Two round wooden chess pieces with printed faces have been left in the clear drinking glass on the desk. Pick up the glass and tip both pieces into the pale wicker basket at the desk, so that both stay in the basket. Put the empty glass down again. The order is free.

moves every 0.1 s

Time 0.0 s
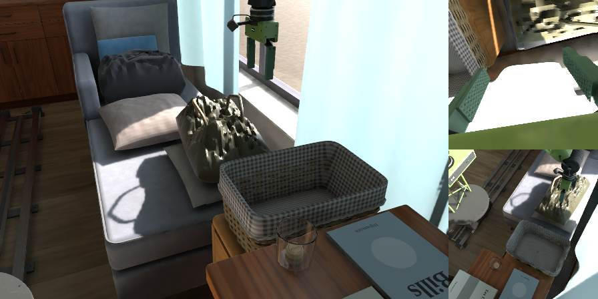C530 R523587508500600500462500592104e436463464

hold
R501501489498498502500
R502503473495496505500
R503505458492494508500
R503506449489492511500
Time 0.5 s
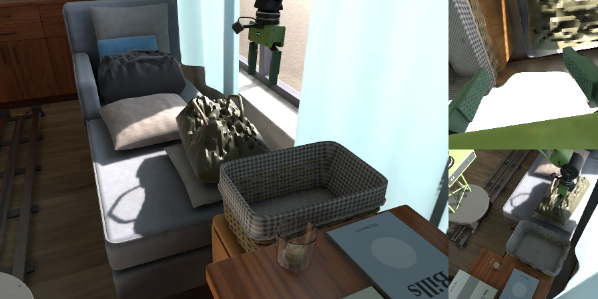C530 R524588497494600493457503590104e439464460

R503506444488491512500
R504506442488491512500
R504505441487491512500
R504506441487490513500
R505505440487490512500
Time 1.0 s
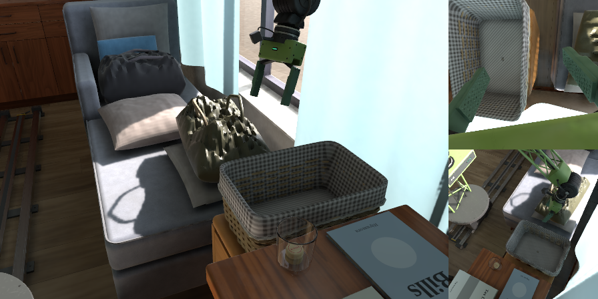C530 R526592463474591467439511578104e449473452

R505504440487491512500
R505505441487491512500
R506504441487490512500
R506504441487490512500
R506505441487490512500
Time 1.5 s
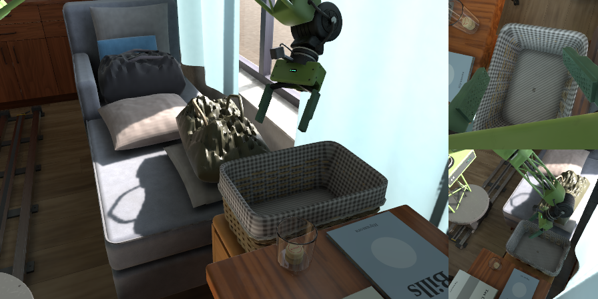C530 R529594431463573443424512563104e458482443

R505505441487491512500
R505505442487491512500
R506507442488491512500
R506509442488491511500
R505509444488491510500
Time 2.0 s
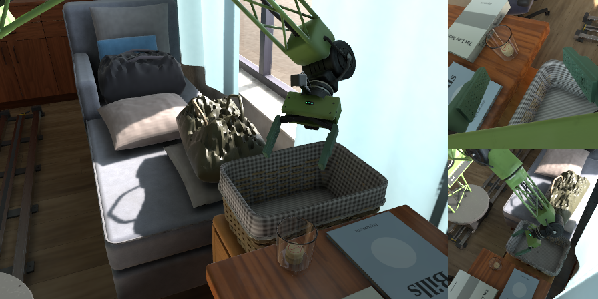C530 R531598400461551423413506548104e467493433

R505509448489491510500
R504508454490493509500
R503507462492494507500
R503505476495496505500
R501501490498498502500
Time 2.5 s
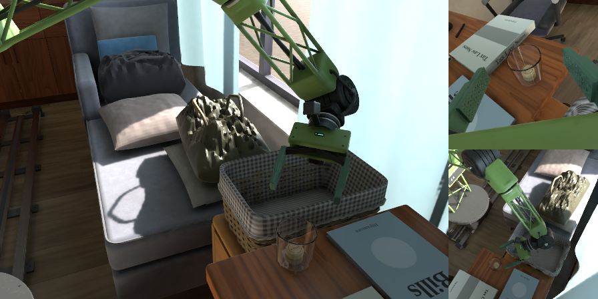C530 R533601380464535414408500539104e472501424

hold
hold
R500502499
R497510491
R494520481
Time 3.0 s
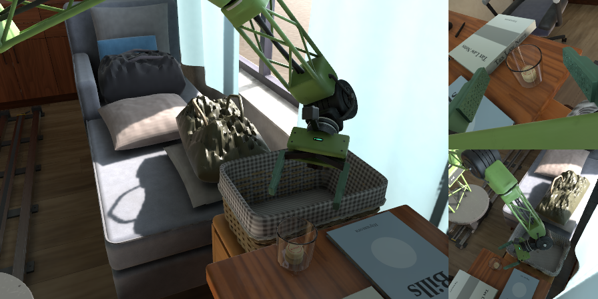C530 R533602379464535413408500538104e472501423

R491529473
R489531469
R489530470
R490528473500499500500
R492523479
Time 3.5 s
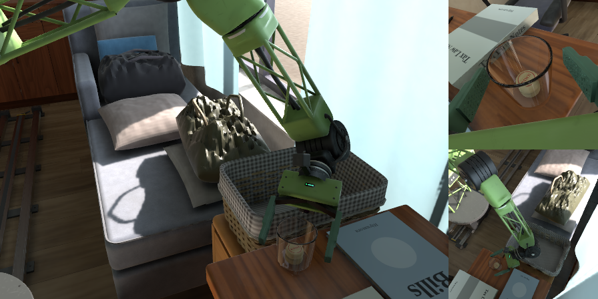C530 R527620363465534413407500538104e476508414

R494516485500500500460
R497508491500500500460
R499504496500500500460
R500501500500500500460
R500500500
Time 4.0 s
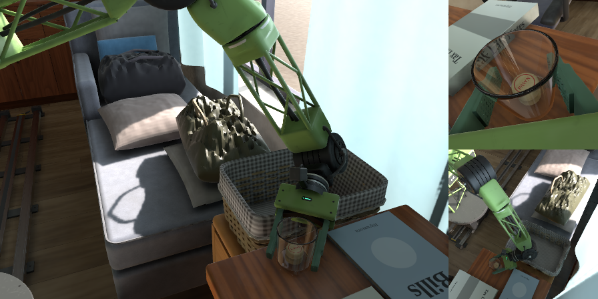C530 R526623359465534413407500538066e477510411

hold
hold
hold
hold
R500493500
R500485500
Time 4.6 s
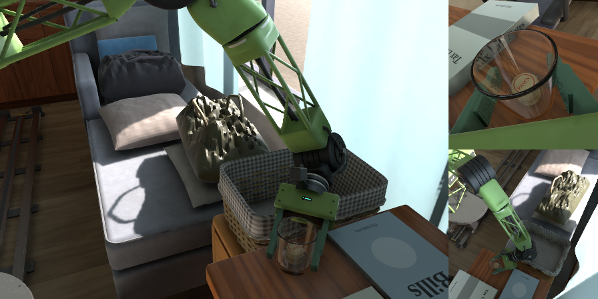C530 R526623359465534413407500538065e477510411

R500479500
R500476501
R500475501
R500478500
R500487499
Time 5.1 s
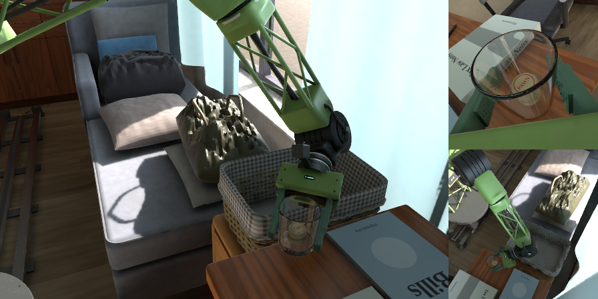C530 R526610359465534413407500538065e473501411

R500495500
hold
hold
R506501516504501497500
R512503533509502495500
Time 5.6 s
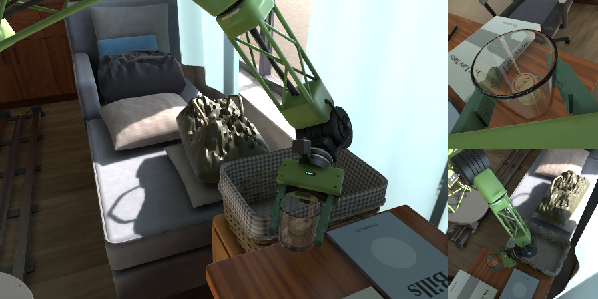C530 R527610362465537414408501538065e473500412

R517503546513503493500
R520505550515503492500
R521505553515503492500
R521506554516503492500
R521507555516504492500
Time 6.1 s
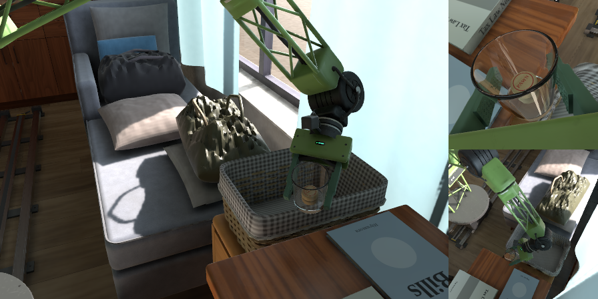C530 R536612386466559426410502543065e471498423

R521508555516504491500
R522510555517503491500
R522510555517503491500
R522513554517504491500
R521515554517504491500
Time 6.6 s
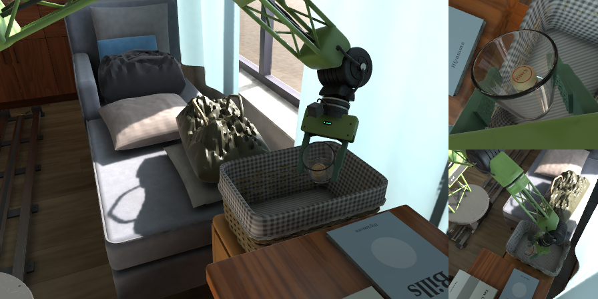C530 R549618418475584452414503550065e471500431

R520516550518504490500
R519517545518504490500
R516519539518503491500
R514520534518503491500
R512520527518504490500
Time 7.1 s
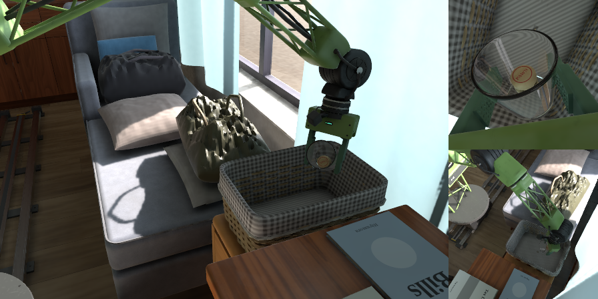C530 R557627440486597479417500556065e471503434

R510521522518504490500
R507522517518504490500
R506522513517503491500
R505519510517503490500
R504517508517503490500
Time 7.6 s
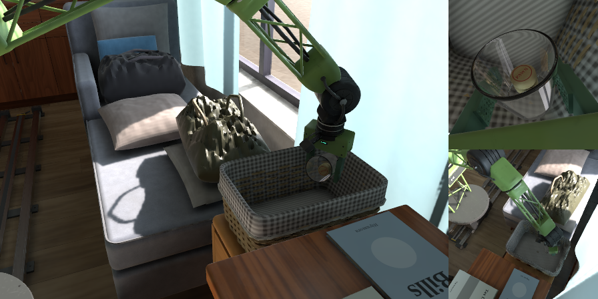C530 R562641451505599514421495561065e472503428

R503512505516502491500
R503510503514502491500
R502507502513501491500
R500503501512501492500
R500502499511501492500
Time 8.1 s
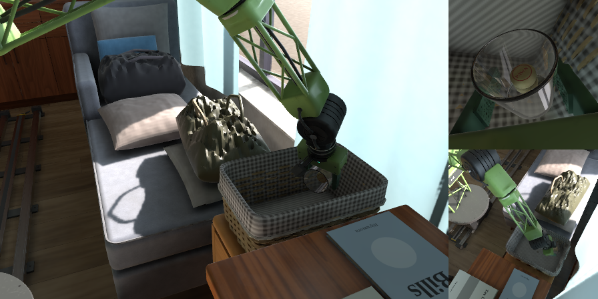C530 R563645453519591536421493561065e473503421

R500500499511501492500
R500498499511500492500
R499497498511500491500
R499495498513500491500
R499494497514500490500
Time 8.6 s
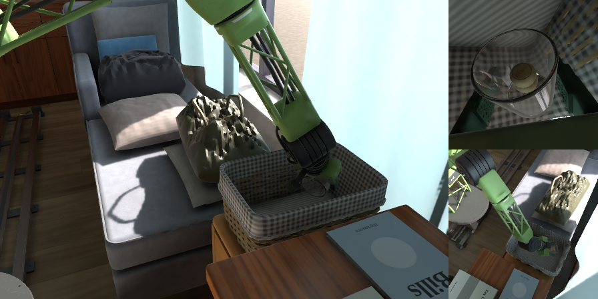C530 R563645453534577555421492560065e474503414

R498493497513500489500
R498493497512500490500
R499494498509500493500
hold
hold
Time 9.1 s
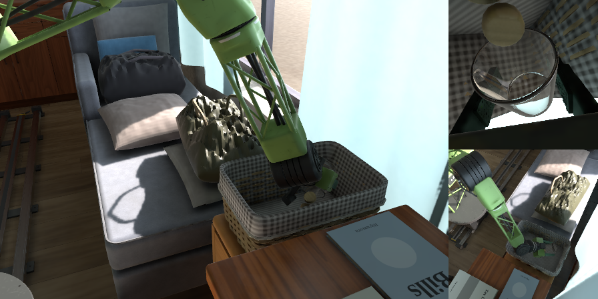C530 R562642452544560567420493559065e475505408

R500500499
hold
hold
R500499500501500499500
hold
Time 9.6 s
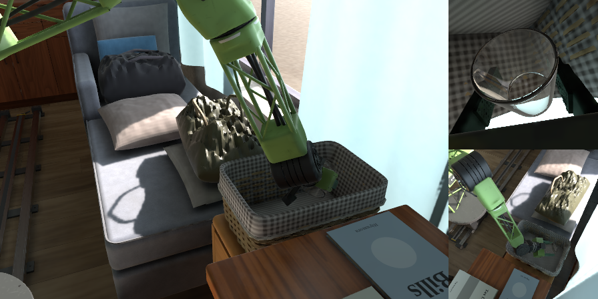C530 R563642452544560567420493559065e475505408

R499500500500500500500
hold
hold
R501502500496500504500
R501505502491500507500
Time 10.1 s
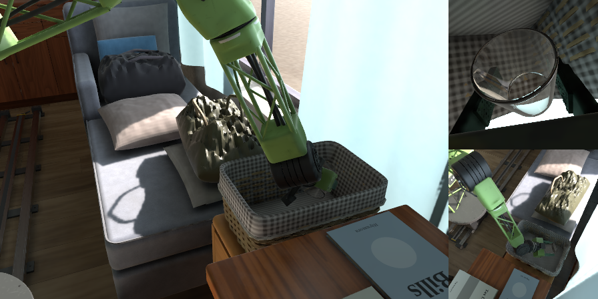C530 R562643452543562566420493559065e475505409

R501505503488500509500
R501505502487500510500
R502504501487500510500
R501503501488500509500
R501501501489500509500
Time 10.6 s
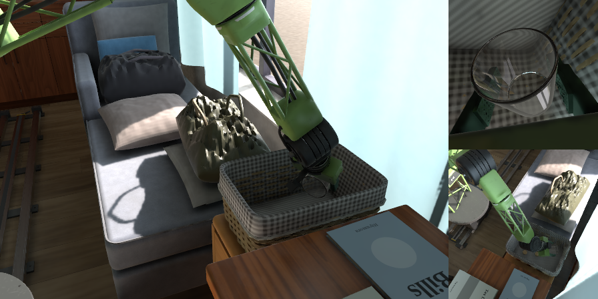C530 R563646453531580551421492561065e474503416

R500499500489500508500
R500498499489500508500
R499496499489500508500
R499494498489499508500
R498492497488498507500
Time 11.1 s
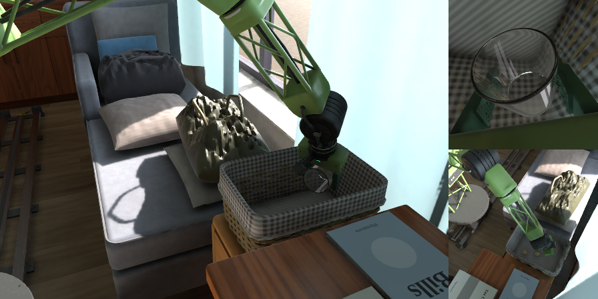C530 R563645453516593532422493562065e473503423

R497489495487498508500
R496484494485498509500
R496480492483498510500
R495477489483497510500
R493476486483496509500
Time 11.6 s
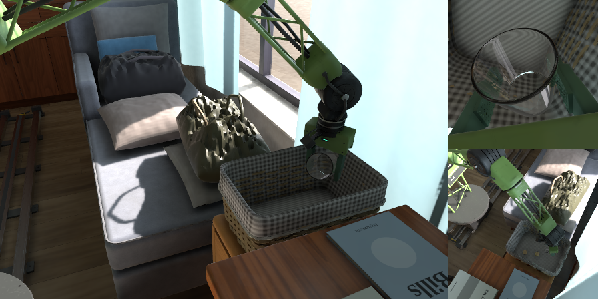C530 R562638449501600508420496560065e472502430

R492475483483496509500
R490476479482497510500
R487479472482497510500
R484480466483496510500
R482481459483496510500
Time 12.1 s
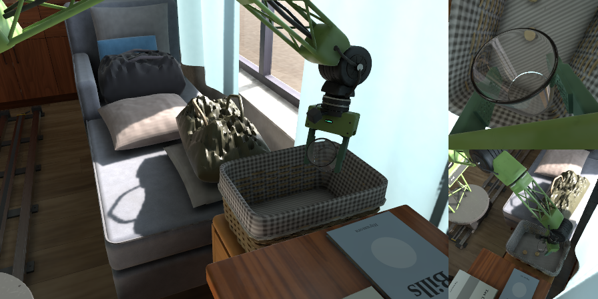C530 R556624435484595473416502555065e471501434

R480483453483496510500
R477484448483496510500
R477485446483496510500
R477486445483497510500
R477487445483497510500
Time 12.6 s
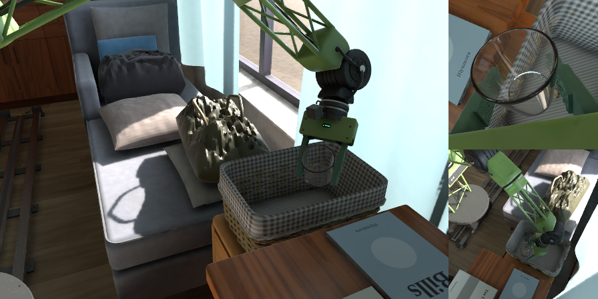C530 R546617410473580447413503548065e470498428

R476489444483497509500
R476491444484497509500
R476494444484496510500
R477497445484496510500
R478501446485497509500
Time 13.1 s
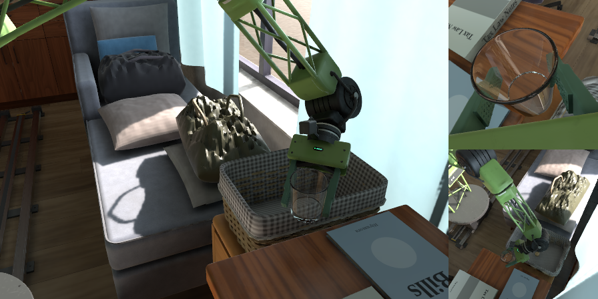C530 R533612377466553422409503541065e471498419

R479506451486498508500
R483516461489498507500
R488523475492499505500
R492523487496499503500
R496519495498500502500
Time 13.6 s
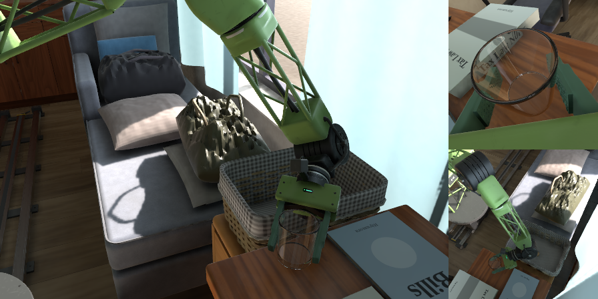C530 R526620360465535413407501538065e476507411

R498512499
R500506500
hold
R500502500
hold
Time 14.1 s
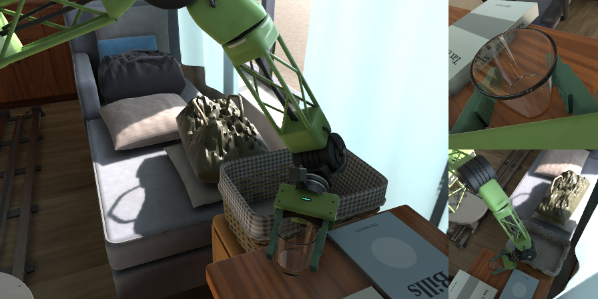C530 R525623359465534413407501538065e477510411

hold
R500500500500500500500
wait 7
R500500500500500500539
hold
hold
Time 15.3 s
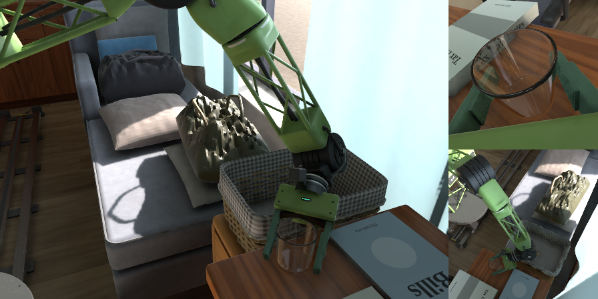C530 R525623359465535413407501538076e477510411

hold
hold
hold
R500499501
R502493506
R505486513500500501500
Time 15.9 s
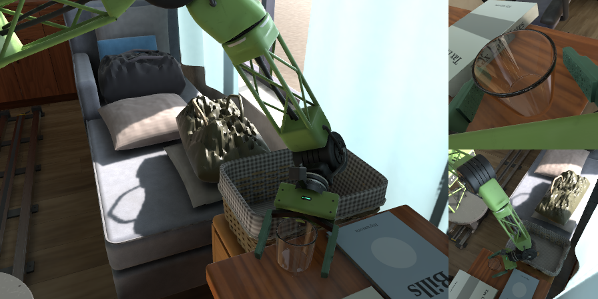C530 R526622360465535413407501538104e477509411

R508478520
R510472524500500500500
R510467527
R511467528
R510470525
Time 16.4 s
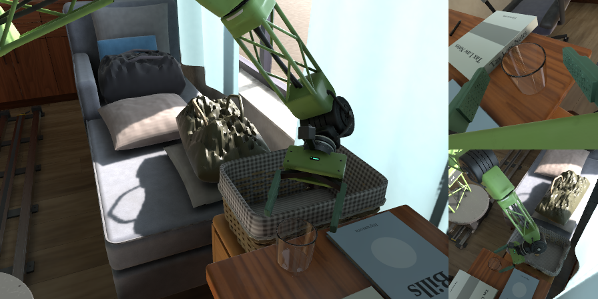C530 R531607373465535413407500538104e473502420

R508474520
R505485512
hold
hold
hold
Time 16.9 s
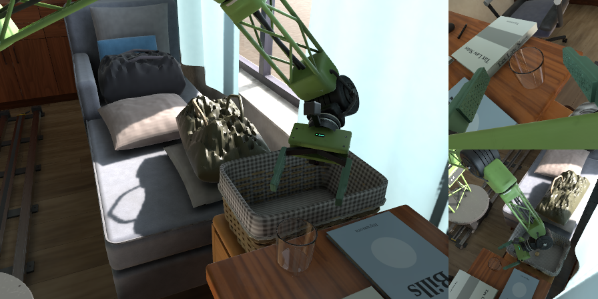C530 R533600379464535413407500538104e472500423

hold
R500500500
hold
hold
hold
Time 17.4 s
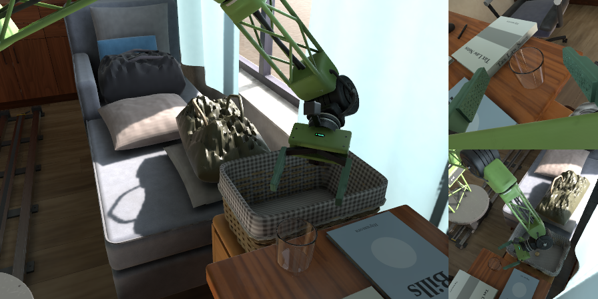C530 R533600379465535413407500538104e472500423

done
